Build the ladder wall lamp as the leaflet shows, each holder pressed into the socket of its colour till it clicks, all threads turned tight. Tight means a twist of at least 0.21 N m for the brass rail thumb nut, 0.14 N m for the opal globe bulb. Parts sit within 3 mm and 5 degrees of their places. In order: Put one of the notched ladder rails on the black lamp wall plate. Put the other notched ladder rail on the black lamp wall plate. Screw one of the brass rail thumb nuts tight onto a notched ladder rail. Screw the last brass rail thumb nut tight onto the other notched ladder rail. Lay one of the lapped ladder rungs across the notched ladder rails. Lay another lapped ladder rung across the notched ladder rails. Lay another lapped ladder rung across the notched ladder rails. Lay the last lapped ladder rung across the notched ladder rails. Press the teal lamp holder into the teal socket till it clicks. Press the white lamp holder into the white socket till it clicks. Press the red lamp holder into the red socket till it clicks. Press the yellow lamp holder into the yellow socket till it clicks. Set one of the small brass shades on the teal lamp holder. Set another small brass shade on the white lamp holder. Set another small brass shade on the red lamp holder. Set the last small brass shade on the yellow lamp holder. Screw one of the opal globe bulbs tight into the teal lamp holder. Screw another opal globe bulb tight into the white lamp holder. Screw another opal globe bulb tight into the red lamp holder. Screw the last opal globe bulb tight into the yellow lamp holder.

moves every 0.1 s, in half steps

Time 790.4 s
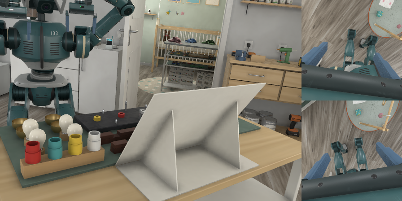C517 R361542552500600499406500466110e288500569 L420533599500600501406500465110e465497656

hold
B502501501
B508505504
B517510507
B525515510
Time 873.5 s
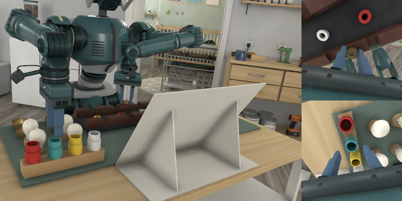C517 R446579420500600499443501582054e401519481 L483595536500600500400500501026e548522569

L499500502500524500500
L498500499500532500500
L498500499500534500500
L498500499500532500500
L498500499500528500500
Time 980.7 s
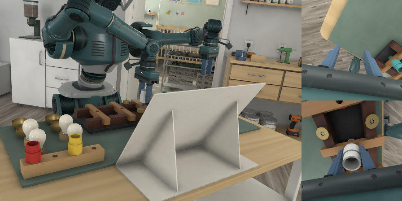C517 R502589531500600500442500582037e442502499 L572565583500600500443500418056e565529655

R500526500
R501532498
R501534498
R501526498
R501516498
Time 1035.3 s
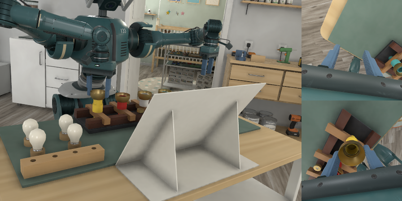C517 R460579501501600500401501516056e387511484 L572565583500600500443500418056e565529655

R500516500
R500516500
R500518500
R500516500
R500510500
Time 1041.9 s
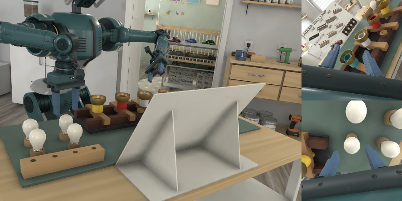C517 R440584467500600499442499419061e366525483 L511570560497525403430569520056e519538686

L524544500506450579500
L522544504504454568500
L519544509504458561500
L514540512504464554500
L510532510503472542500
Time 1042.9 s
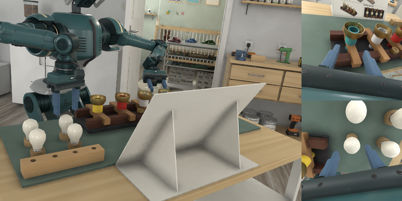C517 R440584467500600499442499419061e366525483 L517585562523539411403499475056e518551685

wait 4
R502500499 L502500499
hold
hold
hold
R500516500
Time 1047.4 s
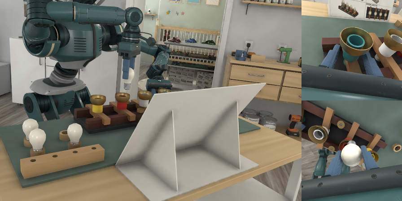C517 R487560511500600499475499403043e415509492 L523592545523539411403499475056e523557667

R579496577499482498500e583492552
R580496576499484498500e583496559
R580498576500484500500e582500567
R579500574500482500500
R579502574499482498500
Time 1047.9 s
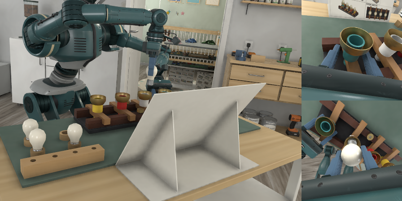C517 R509560532500600499491499400043e438508509 L523592545523539411403499475056e523557667

R575510572500484497500
R570520565500486497500
R546532541499490498500
R520536518
R506524501
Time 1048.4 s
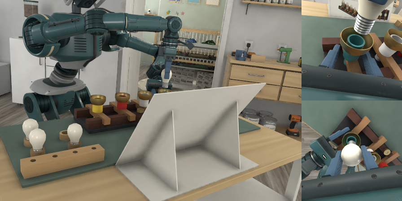C517 R523566546500600499502499400043e451515526 L523592545523539411403499475056e523557667

hold
hold
hold
R499510498 L500500500502500499500
R499518498501500502500 L502500499
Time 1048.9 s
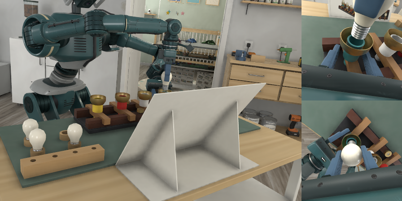C517 R523568546501600499501499400043e451515525 L523592545523539411403500475056e523556667

R500520500
R500516500
R500518500
R500522500
R500516500
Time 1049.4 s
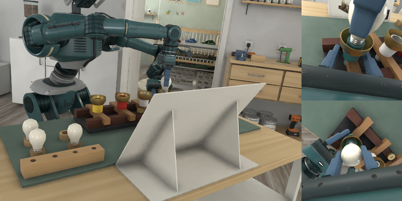C517 R524573546500600499501499400043e451518524 L523592545523539411403500475056e523556666

R500506500500508500500 L500500500500500500474
R500502500500546500500
R500502500500586500500 L500502500
R500502500500606500500e498488504
R500502500500610500500
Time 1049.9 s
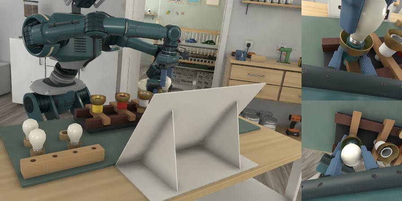C517 R524574546500600500442500419043e451517525 L523592545523539411403500475037e523556666

R500502500500608500500
R500500500500608500500
R500500500498608501500 L500500500500498500490
R500500500498608501500
R499500498500610500500e499484506 L500500500500500500500
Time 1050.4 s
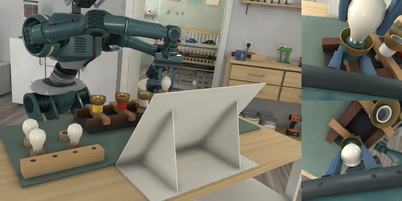C517 R524574546500600500400500508043e451515526 L523592545523539411403500475037e523557666

R499500498500608500500
R500500500498608501500
R500500500500608503500
R499500498501612502500
R499500498500610500500
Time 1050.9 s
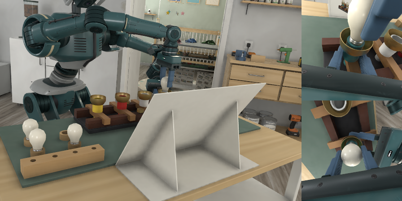C517 R524574546501600500455500589043e451512527 L523592545523539411403500475037e523556666

R500500500498610501500
R500500500500610503500
R500500500500610500500e498484511
R499500498500608500500
R499500498500610500500
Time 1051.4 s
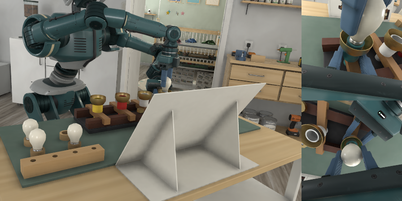C517 R524574546501600500553499585043e450509530 L523592545523539411403500475037e523556666

R499500498498610501500
R499500498498608501500e501498502
R499500498498608501500
R499500498498608501500e500502500
R499500498498608501500
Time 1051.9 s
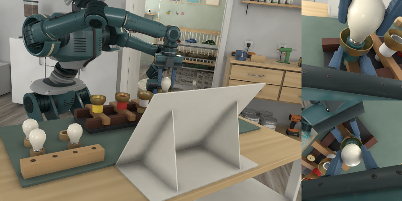C517 R524574546501600500600499499043e450508530 L523592545523539411403500475037e523556666

R499500498500608503500e498502501
R499500498500610503500
R499500498498608501500
R497500500498602501500
R499500498500566500500
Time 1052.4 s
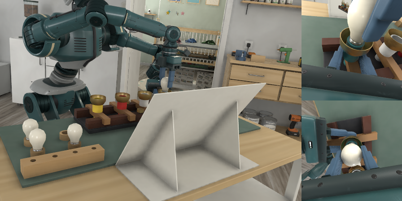C517 R523574546501600499557499418043e450506532 L523592545523539411403500475037e523556666

hold
hold
hold
R499500498500500500510
hold
hold
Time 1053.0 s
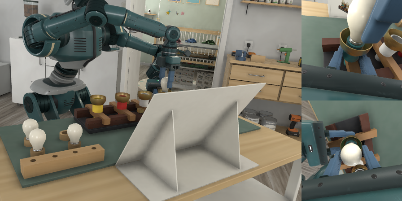C517 R523574545501600499553499415053e450506532 L523592545523539411403500475037e523556666

hold
R501500502500474500500
R501500502500430500500
R500500500500398500500
R500500500500388500500
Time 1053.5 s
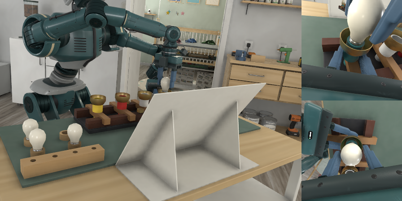C517 R523574546501600500584499446053e450507530 L523592545523539411403500475037e523556666

R501500502500386500500
R500502500500386500500
R500500500500388500500
R500500500500388500500
R500500500500386500500
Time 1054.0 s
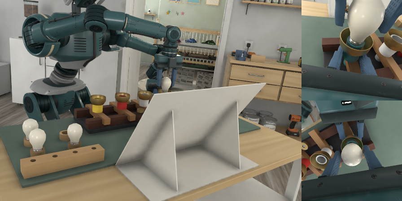C517 R523574546500600500588500548053e451511527 L523592545523539411403500475037e523556666

R500500500499388498500
R500500500500388500500
R500500500500388500500
R501500502500386500500e500508497
R500500500500386500500
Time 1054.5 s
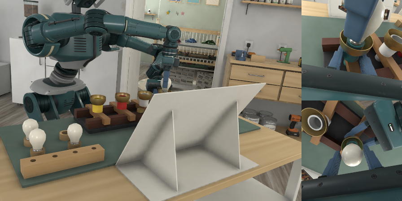C517 R523574546500600500502500600053e451515526 L523592545523539411403500475037e523556666

R500500500500388500500
R500502500500390500500
R500500500500388500500
R500500500500386500500
R500500500500388500500
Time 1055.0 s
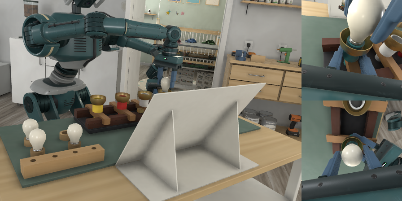C517 R524574546500600499414501550053e451517524 L523592545523539411403500475037e523556666

R500500500500388500500e500502500
R500500500500388500500
R500500500500390500500
R500502500500390500500
R500500500500388500500
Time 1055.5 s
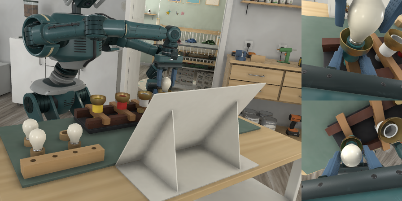C517 R524574546501600499414500450053e451519524 L523592545523539411403500475037e523557666

R500500500500388500500
R500500500500388500500
R500500500501412502483
R500500500500458500500
hold
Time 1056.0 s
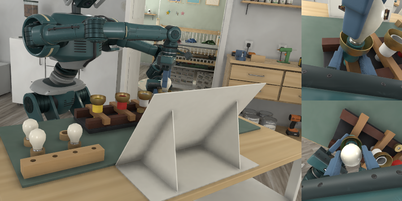C517 R524574546501600500477500403045e451521523 L523592545523539411403500475037e523557666

hold
hold
R499500498498500501500
R499500498498526501490
R499500498498572501500
R499500498498604501500
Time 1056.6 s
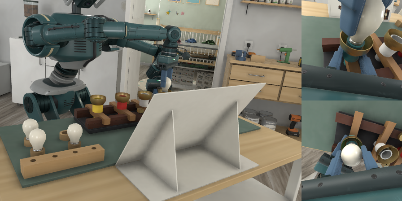C517 R524574546501600500446500416043e451521523 L523592545523539411403500475037e523557666

R499500498498612501500e502488506
R499500498498616501500
R499500498498618501500
R499500498498616501500
R499500498498616501500
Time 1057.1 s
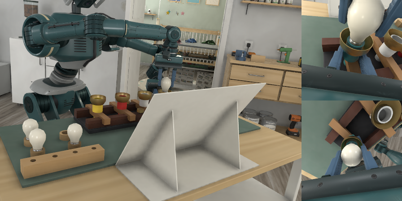C517 R524574546501600500400501509043e451519524 L523592545523539411403500475037e523556666

R499500498500616500500
R500500500500614500500
R500500500501616502500e497486507
R500500500501616502500
R500500500500614500500
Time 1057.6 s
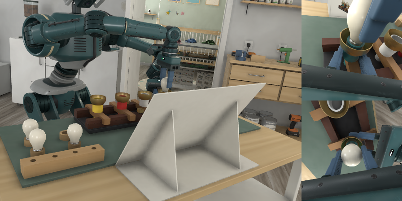C517 R524575546501600500460500592043e451516525 L523592545523539411403500475037e523556666

R500500500500614500500
R500500500500614500500
R500500500500614500500
R500500500500616500500
R500500500500614500500
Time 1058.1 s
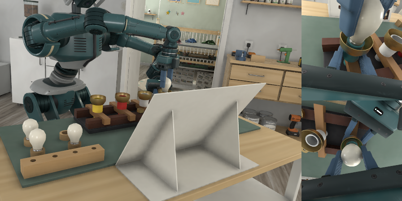C517 R523575546501600500562500578043e451513526 L523592545523539411403500475037e523556666

R500500500500614500500
R500500500500616500500e501484512
R500500500500614500500
R500500500500614500500
R499500498500614500500
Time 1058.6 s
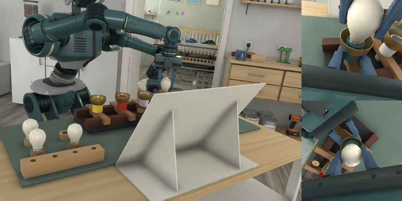C517 R524575546501600500599499483043e451510529 L523592545523539411403500475037e523556666

R499500498500616500500
R499502498498616501500
R499502498498616501500
R499500498500588500500
R499500498500544500500
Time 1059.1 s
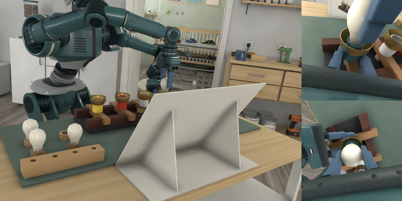C517 R523575546501600500545500411043e450507531 L523592545523539411403500475037e523556666

hold
hold
R500500500498500501510
hold
hold
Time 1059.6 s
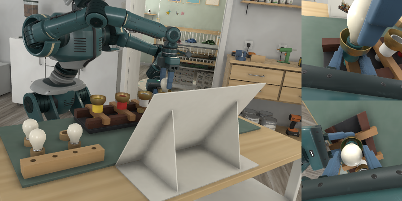C517 R523575546500600499543499410053e451507532 L523592545523539411403500475037e523556666

hold
R500500500500492500500
R500500500500452500500
R500500500500410500500e500506493
R500500500500392500500
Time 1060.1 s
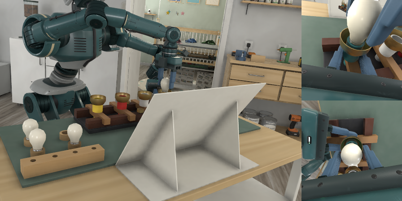C517 R523575546500600499578499438053e451508531 L523592545523539411403500475037e523556666

R500500500500388500500
R500502500500388500500
R500500500500388500500
R500500500500388500500
R500500500500386500500
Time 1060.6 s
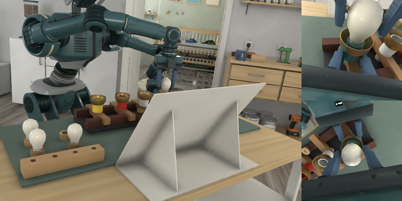C517 R523575546501600499593500537053e451511528 L523592545523539411403500475037e523556666

R501500502500388500500
R500500500500386500500
R500500500500388500500e500506497
R500500500500388500500
R500500500500388500500
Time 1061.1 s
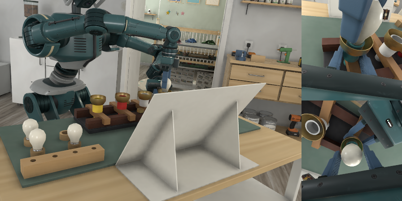C517 R524575546501600499513500599053e451514526 L523592545523539411403500475037e523557666

R500500500500388500500
R500500500500388500500
R500500500500386500500
R500502500500386500500
R500502500500386500500
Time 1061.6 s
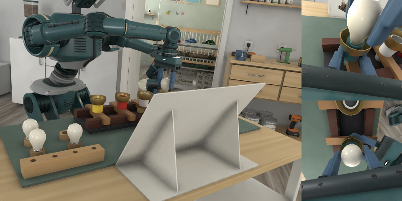C517 R523575546501600500420501560053e451517524 L523592545523539411403500475037e523557666

R500500500500388500500
R500500500500388500500
R500500500500388500500e502504499
R500500500500388500500
R500500500500388500500
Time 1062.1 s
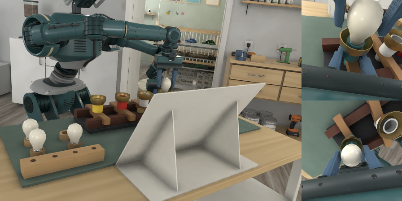C517 R523575546501600500409500459053e451519524 L523592545523539411403500475037e523557666

R500500500500388500500
R500500500500388500500
R500500500500396500483
R500500500500434500500
R500500500500476500500
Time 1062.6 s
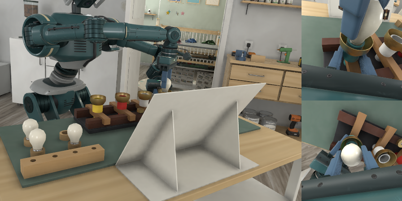C517 R524575546501600500467500406044e451521523 L523592545523539411403500475037e523557666

hold
R499500498498508501500
R500500500498548501500
R499500498500590500490e502488503
R499500498500610500500
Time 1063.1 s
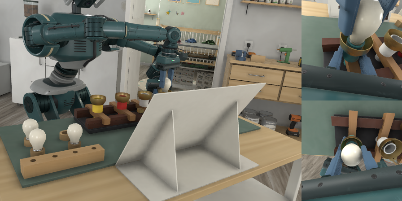C517 R524575546501600500430501429043e451520523 L523592545523539411403500475037e523557666

R499500498498612501500
R499500498498614501500
R499500498498614501500
R499500498500614500500
R499500498498614501500
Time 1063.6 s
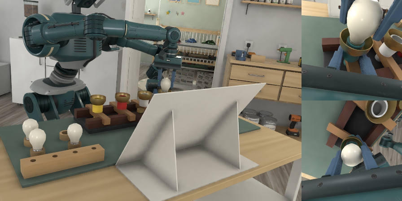C517 R524575546501600500403501526043e451519524 L523592545523539411403500475037e523556666

R499500498500614503500
R500500500500614500500
R500500500500612500500e500486507
R500500500500612500500
R500500500500612500500
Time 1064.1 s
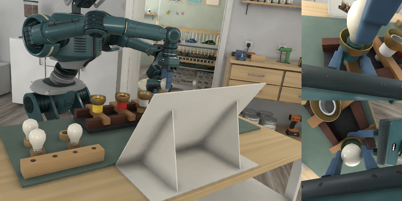C517 R524575546501600500476500597043e451516525 L523592545523539411403500475037e523556666

R500500500500614500500
R500500500500612500500
R500500500500612500500
R500500500500612500500
R500500500500612500500
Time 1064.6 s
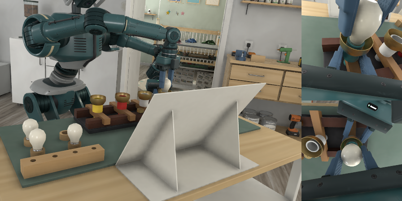C517 R524576546501600500573500569043e451513526 L523592545523539411403500475037e523556666

R500500500500612500500e501484512
R500500500500614500500
R500500500500612500500
R500500500500612500500
R500500500500614500500
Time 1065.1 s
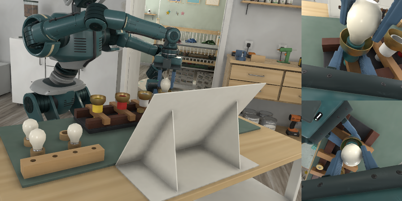C517 R524576546501600500595499470043e450510529 L523592545523539411403500475037e523557666

R500502500500612500500
R499502498500612500500
R499502498500604500500
R500500500498564501500
R500500500498524501500
